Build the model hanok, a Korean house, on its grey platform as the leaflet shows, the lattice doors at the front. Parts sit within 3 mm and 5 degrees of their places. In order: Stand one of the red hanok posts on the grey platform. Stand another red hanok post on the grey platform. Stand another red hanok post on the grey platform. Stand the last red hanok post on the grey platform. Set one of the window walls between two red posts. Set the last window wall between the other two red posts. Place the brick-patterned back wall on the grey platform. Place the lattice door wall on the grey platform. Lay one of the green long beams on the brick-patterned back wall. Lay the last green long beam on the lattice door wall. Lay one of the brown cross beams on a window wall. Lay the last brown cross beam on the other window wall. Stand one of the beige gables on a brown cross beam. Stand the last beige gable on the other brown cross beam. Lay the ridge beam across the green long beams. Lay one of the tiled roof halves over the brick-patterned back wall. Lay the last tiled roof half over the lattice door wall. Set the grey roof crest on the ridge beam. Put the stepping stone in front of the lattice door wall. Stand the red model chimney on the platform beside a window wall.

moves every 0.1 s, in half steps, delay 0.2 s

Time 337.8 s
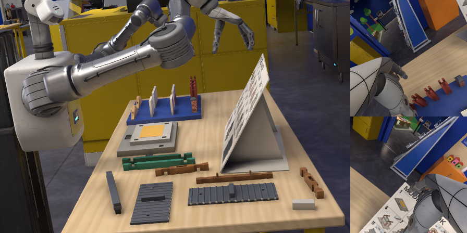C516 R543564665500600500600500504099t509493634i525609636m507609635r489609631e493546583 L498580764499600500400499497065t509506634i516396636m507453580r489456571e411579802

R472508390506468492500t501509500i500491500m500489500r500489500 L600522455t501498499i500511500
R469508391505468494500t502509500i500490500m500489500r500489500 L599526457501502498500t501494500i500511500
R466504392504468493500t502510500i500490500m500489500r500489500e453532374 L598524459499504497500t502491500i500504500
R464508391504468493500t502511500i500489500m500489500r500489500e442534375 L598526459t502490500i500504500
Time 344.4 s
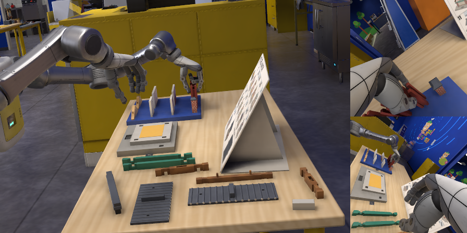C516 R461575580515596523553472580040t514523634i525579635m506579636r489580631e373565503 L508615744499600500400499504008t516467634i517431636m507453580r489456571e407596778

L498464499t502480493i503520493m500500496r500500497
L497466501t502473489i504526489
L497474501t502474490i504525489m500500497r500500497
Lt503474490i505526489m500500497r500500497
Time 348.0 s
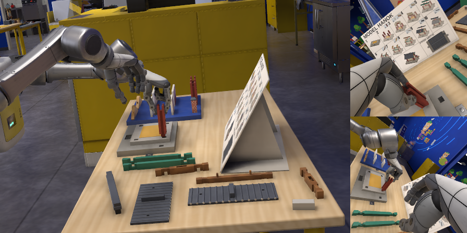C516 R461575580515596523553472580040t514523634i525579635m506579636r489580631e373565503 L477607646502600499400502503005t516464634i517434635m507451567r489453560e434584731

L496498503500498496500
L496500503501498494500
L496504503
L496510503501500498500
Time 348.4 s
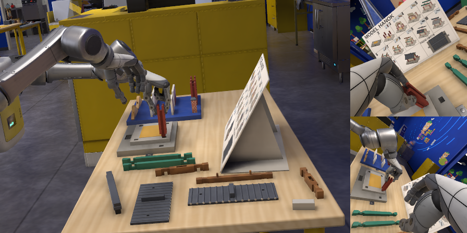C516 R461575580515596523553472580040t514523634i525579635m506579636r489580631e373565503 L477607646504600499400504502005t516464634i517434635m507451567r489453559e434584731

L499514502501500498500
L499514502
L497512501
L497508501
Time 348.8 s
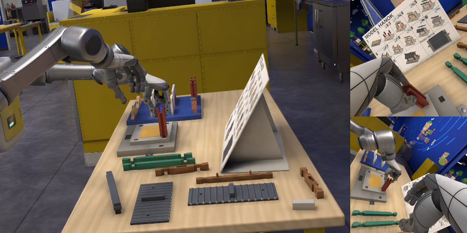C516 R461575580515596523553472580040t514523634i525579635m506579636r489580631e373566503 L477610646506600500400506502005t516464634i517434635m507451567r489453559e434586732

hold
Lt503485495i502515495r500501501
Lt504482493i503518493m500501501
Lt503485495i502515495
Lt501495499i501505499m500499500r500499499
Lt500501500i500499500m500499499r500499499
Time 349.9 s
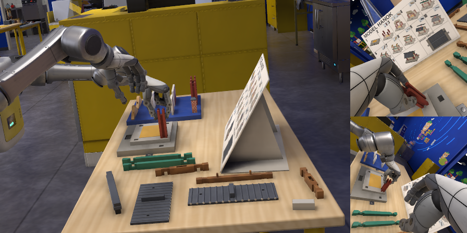C516 R461575580515596523553472580040t514523634i525579635m506579636r489580631e373566503 L477612646506600500400506502009t516466634i517431636m507451567r489453559e434587732

L497494501t498512500i500489499m500502507r500503507
L497494501t498512500i500488500m500502509r500503508
L499490502t499510500i500491500m500500506r500502507
L498476504m500500506r500501505
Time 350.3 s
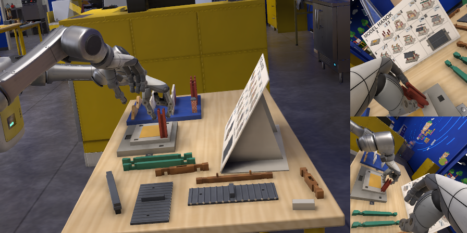C516 R461575580515596523553472580040t514523634i525579635m506579636r489580631e373566503 L477611646506600500400506502021t514475634i517423635m507452571r489455564e434587732

L498460504m500501505
L502444517
L508440536r500500501e499446529
L515458566e488444562
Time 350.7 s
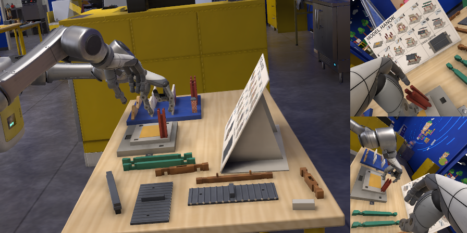C516 R461575580515596523553472580040t514523634i525579635m506579636r489580631e373565503 L477605647506600500400506502031t513482634i517417635m507453579r489457570e434584731

L522480593499500502500e477466583
L525494603
L527496604
L526494602499500502500
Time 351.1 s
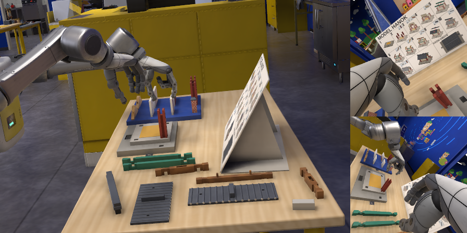C516 R461575580515596523553472580040t514523634i525579635m506579636r489580631e373565503 L481598662505600500400505502031t513482634i517417635m507453580r489457571e432575743

L523496602
L525496603501500503500
L527496604
L528496603
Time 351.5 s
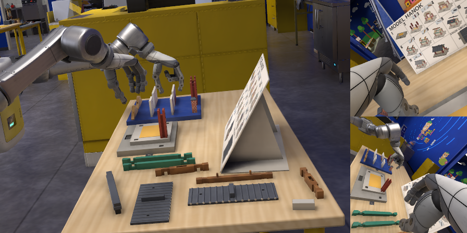C516 R461575580515596523553472580040t514523634i525579635m506579636r489580631e373566503 L487598683504600500400504502031t513482634i517417635m507453580r489457571e424576760

L525496603500500500500
L523494602500502500500
L525496603
L527496604499500502500
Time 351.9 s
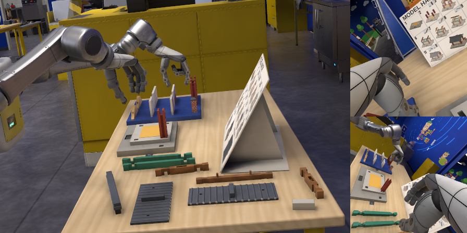C516 R461575580515596523553472580040t514523634i525579635m506579636r489580631e373566503 L494597705503600500400503503031t513482634i517417635m507453580r489457571e416576772

L525496603
L526494602502500501500
L526496602502500501500
L526496602
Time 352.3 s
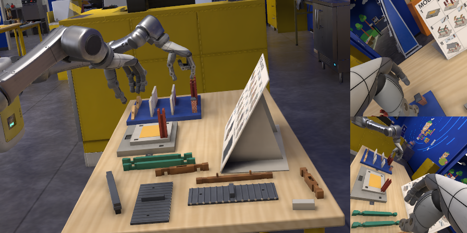C516 R461575580515596523553472580040t514523634i525579635m506579636r489580631e373566503 L500597727501600499400501504031t513482634i517417635m507453580r489457571e408575781

L524496601500500500500
L523502598
L520510587
L513522557
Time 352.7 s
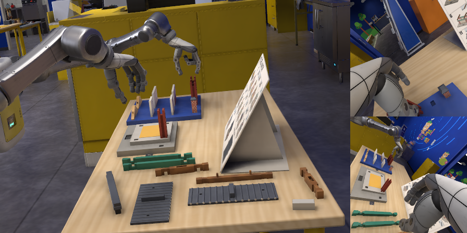C516 R461575580515596523553472580040t514523634i525579635m506579636r489580631e373566503 L506596748500600499400500504031t513482634i517417635m507453580r489457571e403573785

L505526525
L499518506502500501500
hold
hold
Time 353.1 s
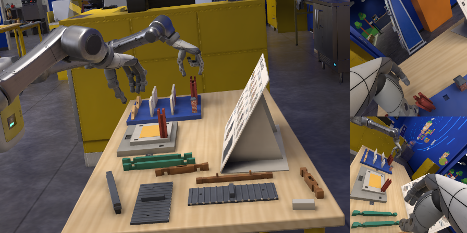C516 R461575580515596523553472580040t514523634i525579635m506579636r489580631e373566503 L508601759500600500400500504031t513482634i517417635m507453580r489457571e402575786

L498498499
L498500499t500499500i499501500
L498512499t501496500i500505500
L499526497
L499544497t500496500i500505500
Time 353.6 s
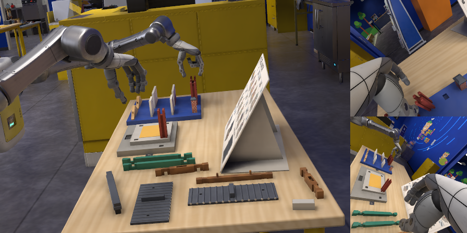C516 R461575580515596523553472580040t514523634i525579635m506579636r489580631e373566503 L508601759500600500400500504031t513482634i516417635m507453580r489457571e402575786

L498554499t501497500i500505500e495524502
L497550501t501497500e495520502
L497534501t501497500i500505500
L498518499t501497500i500505500
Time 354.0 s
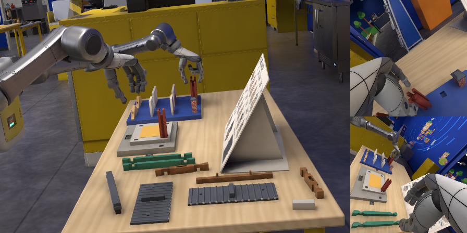C516 R461575580515596523553472580040t514523634i525579635m506579636r489580631e373566503 L508610758499600500400499504024t514478634i516423635m507453580r489457571e401579787

L498504499t501497500i500505500
Lt501497500i500505500
Lt500497500i500505500
Lt500497500i500505500
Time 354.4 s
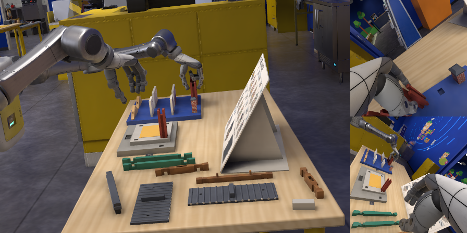C516 R461575580515596523553472580040t514523634i525579635m506579636r489580631e373565503 L508615758500600500400500504017t515474634i517429635m507453580r489457571e400581787

Lt500497500i500505500
Lt501497500i501505500
Lt501496500i501506500
L497490501t500495499i501506498
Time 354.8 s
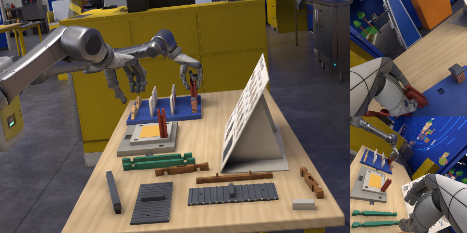C516 R461575580515596523553472580040t514523634i525579635m506579636r489580631e373565503 L508615758500600500400500504011t515471634i517434636m507453580r489457571e400581787

L497482501t502483495i503517493m500500497r500499497
L498470499t503472490i505527487r500500497
L498464499t503470488i505528486m500500496r500500497
L497466501t503470489i505528487m500500497r500500497
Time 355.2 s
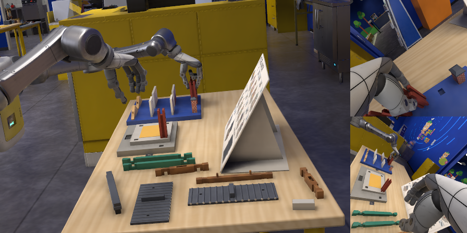C516 R461575580515596523553472580040t514523634i525579635m506579636r489580631e373565503 L508613758500600500400500504008t515470634i517437635m507453579r489457571e400581787

L497474501t503471489i506528486m500500497r500500497
L500484500t503472490m500500497r500500497
Lt503471489m500500497r500499497
L497498501t503471489m500500497r500499497
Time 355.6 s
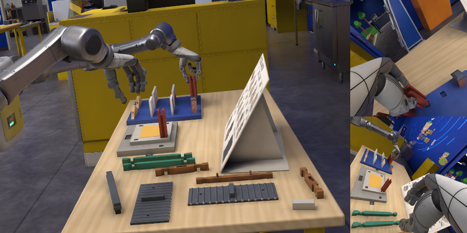C516 R461575580515596523553472580040t514523634i525579635m506579636r489580631e373565503 L508607758500600500400500504005t516468633i517439635m507453575r489456566e401578787

Lt503471489m500500497r500499497
Lt503471489m500500497
Lt503471489m500500497r500499498
L496492495t503471489m500499498
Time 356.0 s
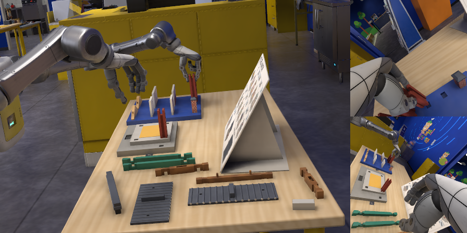C516 R461575580515596523553472580040t514523634i525579635m506579636r489580631e373565503 L508607758500600500400500504005t516468633i517439635m507453571r489455562e401577787

L493482487t503471489r500498499
L485470468t503471489m500499499
L475464440500498500500t503471489
L468460418t503471489
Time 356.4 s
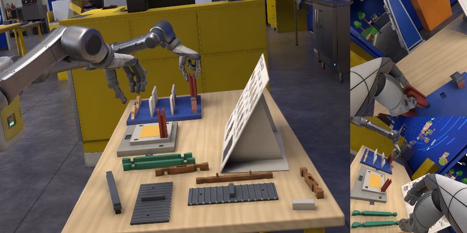C516 R461575580515596523553472580040t514523634i525579635m506579636r489580631e373565503 L508605757500600500400500504006t516468633i517439635m507452569r489454560e401577787

L466458410499498502500t503471489
L462468408t503471489
L462482405499498502500t503471489e525494479
L461498403t503471489e528496476
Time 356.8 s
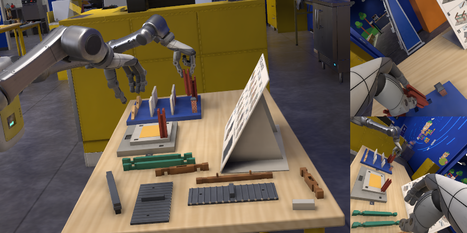C516 R461575580515596523553472580040t514523634i525579635m506579636r489580631e373565503 L502597742500600500400500503006t516468633i517439635m507452568r489453560e403575785

L462506401499498502500t503471489
L462512401t503471489
L462514404499498502500t503471489
L461516403t503471489
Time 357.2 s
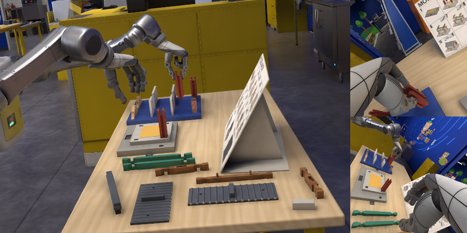C516 R461575580515596523553472580040t514523634i525579635m506579636r489580631e373565503 L494596721499600500400499501006t516468633i517439635m507452568r489453560e408574781

L461514403t503471489
L462516405499498502500t503471489
L464522413t503471489
L473528436t503471489
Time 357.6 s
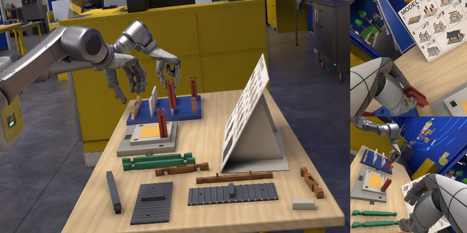C516 R461575580515596523553472580040t514523634i525579635m506579636r489580631e373565503 L486599700499600500400499500006t516468633i517439635m507452568r489453560e415577772

L484532467t503471489
L492526489t503471489e504510493
Lt502471489
Lt502471489
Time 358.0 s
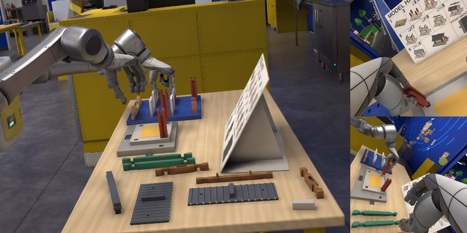C516 R461575579515596523553472580040t514523634i525579635m506579636r489580631e373565503 L480605686498600500400498499006t516468633i517439635m507452568r489453560e421581765

L499498502500500500500t502471489
Lt502471489
L499502502t502471489
L500506504t502471489
